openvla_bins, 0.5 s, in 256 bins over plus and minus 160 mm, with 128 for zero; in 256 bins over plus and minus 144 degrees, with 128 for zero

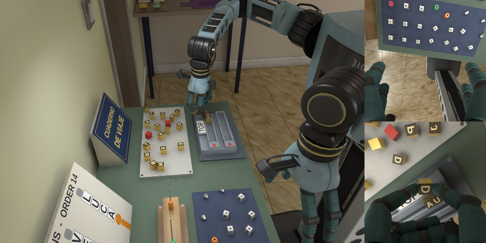R 62 -47 948, 2 78 62, 51 -54 67, 15, tips 19 -15 131, 19 16 132, -19 -19 81, -19 12 105. L 201 145 476, 3 79 62, -21 -60 77, 112, tips 19 66 131, 19 -66 131, -19 -66 131, -19 66 131. Base. Camera 1504, -3 -79 -62

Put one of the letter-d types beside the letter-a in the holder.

148 149 109 129 158 151 0 128 128 128 128 128 128 128 128 128 128 128 128 128 128 128 128 128 128 255 128 128 128 128 128 128 128 128 128 128 128 128 128 128 128
